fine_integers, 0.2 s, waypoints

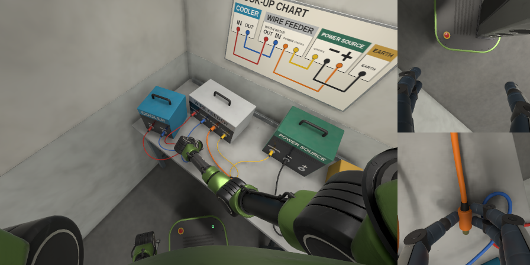R 539 -33 889, 15 5 -99, -33 94 0, 15, tips 0 -14 144, 12 18 146, -12 18 146. L 31 225 746, -2 0 -100, -100 0 2, 126, tips 0 75 145, 12 -74 147, -12 -74 147. Base. Head -7 57. Camera 101 -7 1815, 54 -6 -84, -12 -99 0
53875,-3308,88906,-5081,29455,340,1494,0,-1408,14412,1152,1839,14625,-1151,1753,14649,3116,22461,74590,22107,-22146,-147,12610,0,7518,14543,1151,-7407,14654,-1152,-7407,14654,0,0,0,-1187,10006

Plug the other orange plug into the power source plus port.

53865,-3253,92141,-5081,29462,334,29,0,1619,12685,1152,-717,13537,-1152,-831,13484,3085,22459,74592,22113,-22153,-142,12610,0,7519,14543,1152,-7410,14652,-1151,-7410,14652,4,-7,0,-1184,10006
